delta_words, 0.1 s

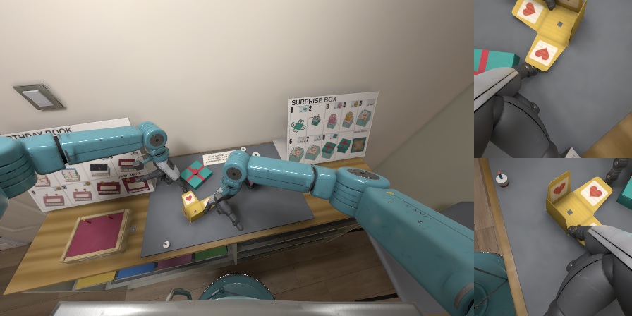R -42 543 171, 21 76 -62, -70 56 44, 96, tips 17 -31 114, 26 142 99, 5 41 64. L -294 533 300, -62 75 -23, -76 -65 -6, 96, tips 17 30 115, 26 -143 97, 5 -40 64. Base. Head 0 50. Camera 594, 0 77 64, 100 0 0

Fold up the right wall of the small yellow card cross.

R right 1 down 3 near 1 tipright 1 close 1t500499500i501502498m500500500 L right 4 up 1 near 7 tipaway 0 close 1t500501499i501500500m500500500 B500500500
